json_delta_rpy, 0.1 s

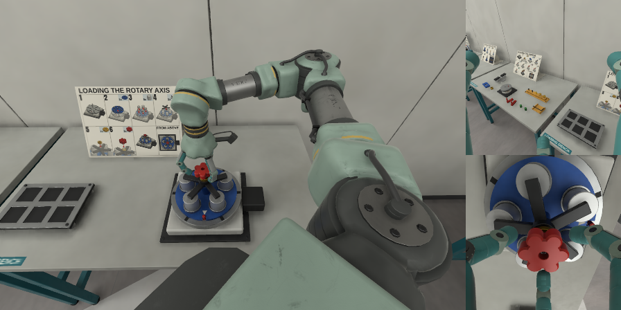R 422 -281 198, 0 0 -100, -38 93 0, 65, tips 0 -40 146, 35 20 146, -34 20 146. L 441 369 635, 99 -10 -7, -6 -90 43, 142, tips 0 82 147, 71 -41 147, -71 -41 147. Base. Head -46 46. Camera 80 -57 674, 48 -50 -72, -72 -70 0

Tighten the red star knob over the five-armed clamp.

{"right": {"position": {"x": 0.5, "y": 0.1, "z": -0.3}, "rotation": {"roll": 0.1, "pitch": 0.0, "yaw": 12.5}, "grip": 0.46}}
